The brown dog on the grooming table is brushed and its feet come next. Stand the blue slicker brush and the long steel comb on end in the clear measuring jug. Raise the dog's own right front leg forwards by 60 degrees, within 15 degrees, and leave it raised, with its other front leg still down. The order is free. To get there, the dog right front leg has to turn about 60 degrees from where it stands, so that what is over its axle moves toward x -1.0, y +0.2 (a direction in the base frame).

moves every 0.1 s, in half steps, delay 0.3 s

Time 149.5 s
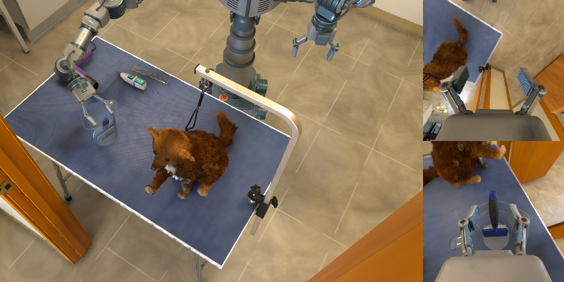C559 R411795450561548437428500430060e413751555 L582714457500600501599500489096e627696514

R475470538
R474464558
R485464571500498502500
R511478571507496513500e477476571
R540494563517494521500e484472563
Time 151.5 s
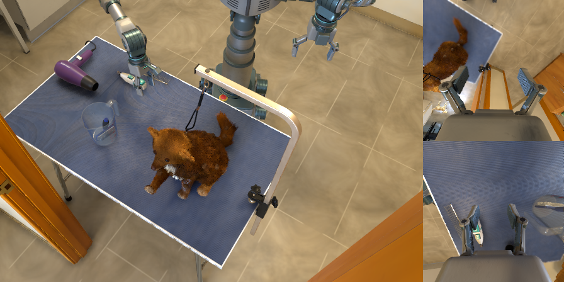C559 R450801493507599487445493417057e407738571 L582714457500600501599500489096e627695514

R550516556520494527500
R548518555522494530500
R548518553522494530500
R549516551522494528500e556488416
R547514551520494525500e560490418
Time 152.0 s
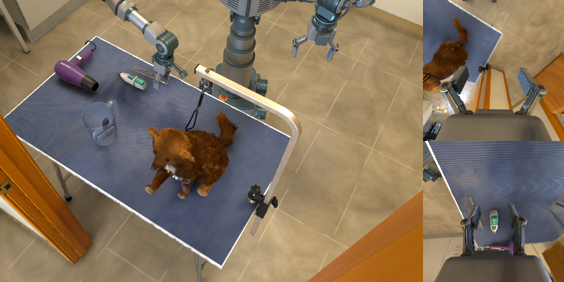C559 R462807506483598504450495413054e412735559 L582714457500600501599500489096e627696514

R541512545518494523500
R535510539515496519500
R520506523509498511500
hold
R500498502
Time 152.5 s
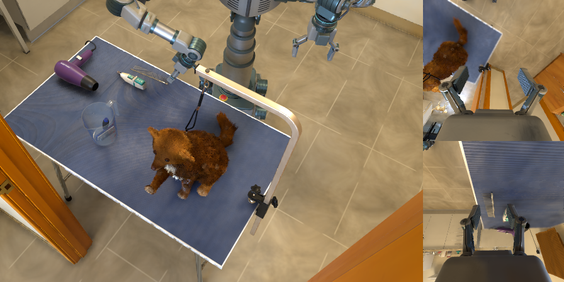C559 R474812519458589520456499410054e426732537 L582714457500600501599500489096e626696514

hold
hold
hold
hold
R500498500
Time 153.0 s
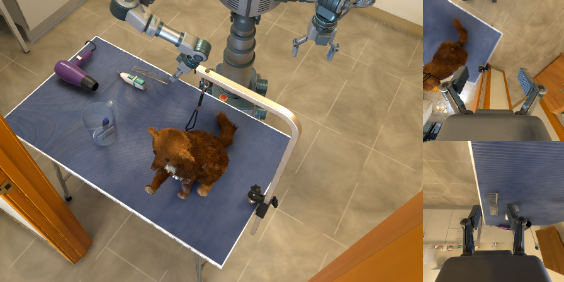C559 R475812521455587522457501410054e430733533 L582714457500600501599500489096e627696514

hold
R500498502
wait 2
R485510511
R468526522
R460536527500502500500
R460542525
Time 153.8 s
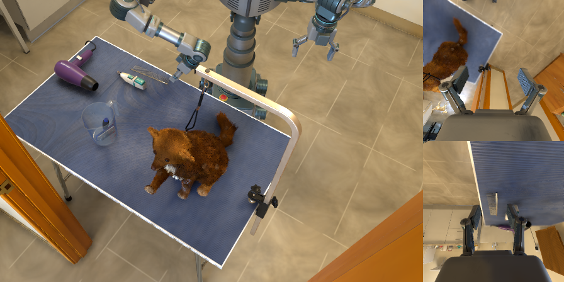C559 R475813521455587522457500410054e429734534 L582714457500600501599500489096e627696514

R464542522
R471540518498500502500
R477534514
R481528513e489532515
R485522509e489530515
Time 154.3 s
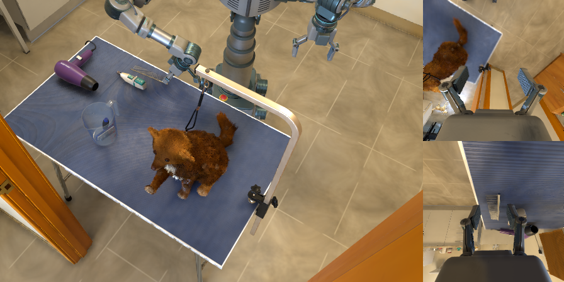C559 R464824527456587522456501410054e422740541 L582714457500600501599500489096e627696514

R489516507
R494512506
hold
hold
hold
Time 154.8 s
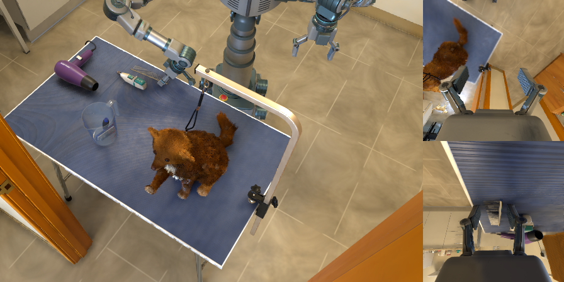C559 R461830529455587522456500410055e420745544 L582714457500600500599500489096e627696514

R496506502500500500490
R498502502500500500490
R500500502500500500490
R498502502500500502460
R498502502500500502490
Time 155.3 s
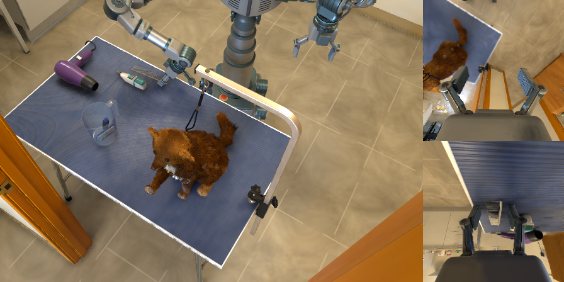C559 R461830529455587522456500410052e419745544 L583715457499600501599501489096e626696514

R496504502500500500461
hold
R498504502
hold
R498500502498500498500
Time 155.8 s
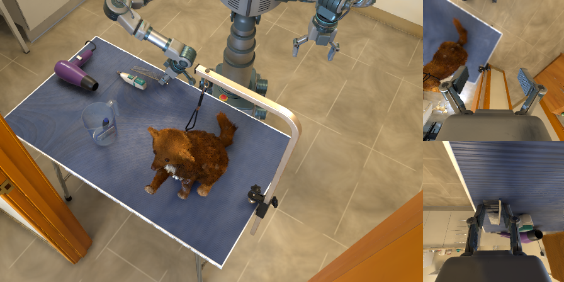C559 R461829529455587522456500410035e420745544 L583714457500600501599500489096e626696514

R496482504493500489500
R494460506487500479500
R489444507486500471500
R487438509484500467500
R483440511484500467500
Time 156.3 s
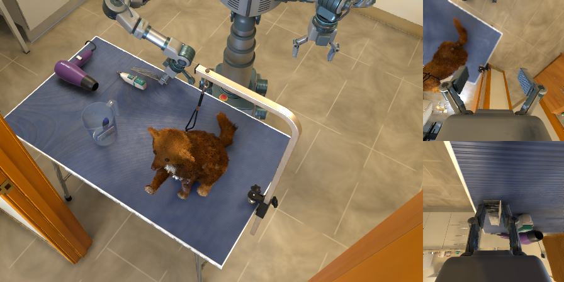C559 R460827529460590519456500410033e415743552 L582715456500600501599500489096e626696514

R481444513484500467500
R477446514484502467500
R473448516484502467500
R471452518484500467500
R469456518484500467500e519550608
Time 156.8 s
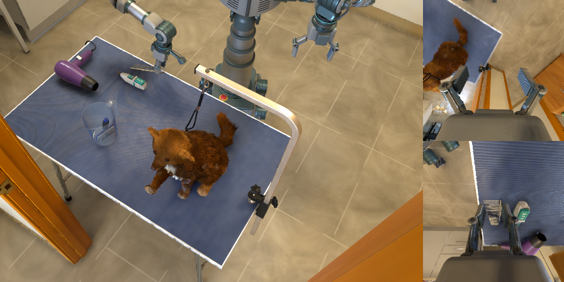C559 R456813531488599506456500410033e405743582 L582714457500600501599500489096e627696514

R465458516484504467500
R461460515484504467500
R457450509484506469500
R456436499484508471500
R455422481486510473500e502514500
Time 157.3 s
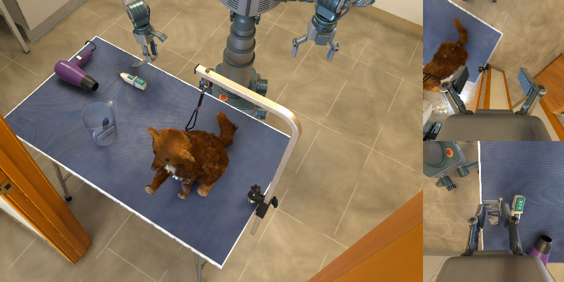C559 R447800535521597489454500411033e408756616 L582714457500600501599500489096e627696514

R454414465486510475500e492502477
R458414447487508479500e481484457
R460418437489508483500e476470444
R459426431489508485500
R457430425487510483500
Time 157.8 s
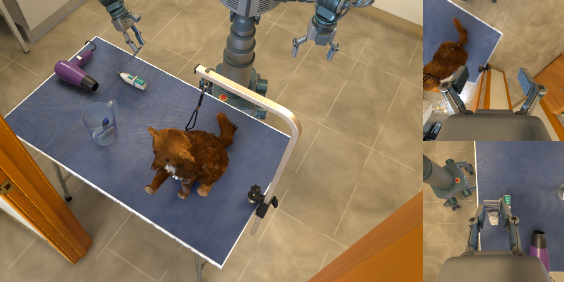C559 R434782532545585472448500415033e412762624 L582714457500600501599500489096e626696514

R457434423487510483500
R455438421485510483500
R454446417485510483500
R454452413485512483500
R454460411485512485500
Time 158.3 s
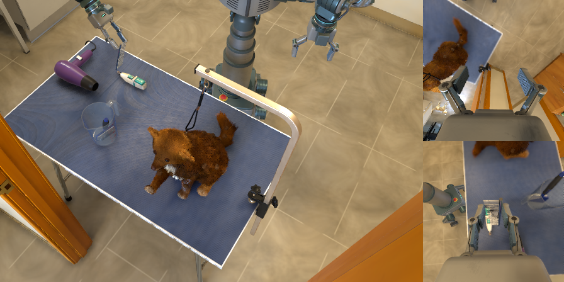C559 R422762513557572460442501419033e406752608 L582714457500600501599500489096e626696514

R454468409485512485500
R454478411485512485500
R458488417485510485500
R463494425485510487500e515472423
R468500436487510489500e515482427
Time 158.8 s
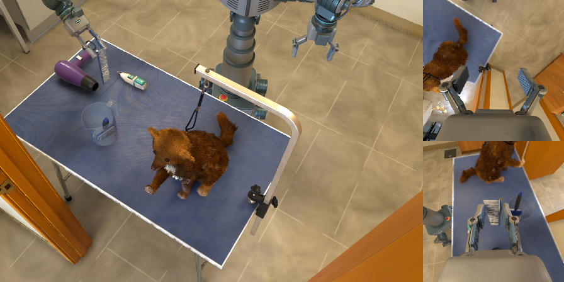C559 R407749486564553445434501425033e405739586 L582714457500600500599500489096e627696514

R471502448487508489500
R477506462489506489500
R487504479492504493500
hold
hold
